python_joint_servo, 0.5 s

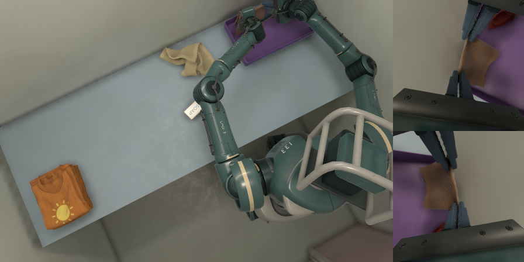R joints 69 23 -60 65 59 -55 -71, 711 -109 945, 63 35 -69, 69 15 71, 4. L joints 94 6 -108 63 59 -47 -9, 693 -15 947, 72 -16 -68, -70 -14 -70, 6. Torso joints 360. Base. Camera 129 351 2061, 13 -4 -99, -25 -97 0
right.servo_j([1.213, 0.408, -1.046, 1.143, 1.029, -0.953, -1.247])
right.gripper.move(0.004)
left.servo_j([1.649, 0.113, -1.880, 1.106, 1.036, -0.821, -0.162])
left.gripper.move(0.006)
torso.move(0.360)
base.move(0.000, 0.000, 0.000)

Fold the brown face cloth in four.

right.servo_j([1.120, 0.509, -1.048, 1.348, 0.942, -0.922, -1.133])
right.gripper.move(0.005)
left.servo_j([1.642, 0.153, -1.922, 1.287, 0.859, -0.869, 0.049])
left.gripper.move(0.005)
